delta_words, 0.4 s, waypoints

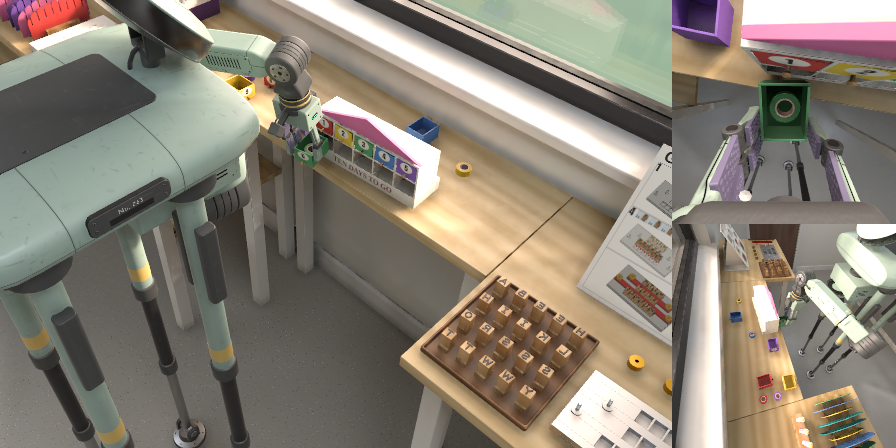R -47 895 1109, 12 98 17, 83 0 -56, 49. Base. Camera 1862, 1 71 70, 100 -2 0

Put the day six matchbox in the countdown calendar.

R right 10 down 5 away 6 tipaway 0 close 4 B500500500
